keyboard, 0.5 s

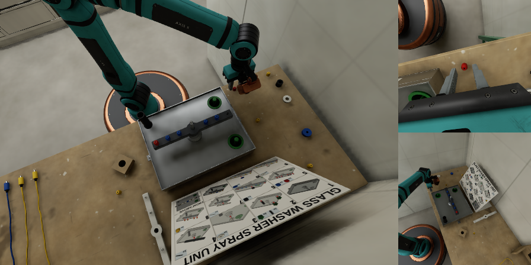R 116 678 471, 0 100 0, 92 0 40, 36. Camera 712, -5 93 36, 100 6 0

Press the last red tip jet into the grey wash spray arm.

> f12
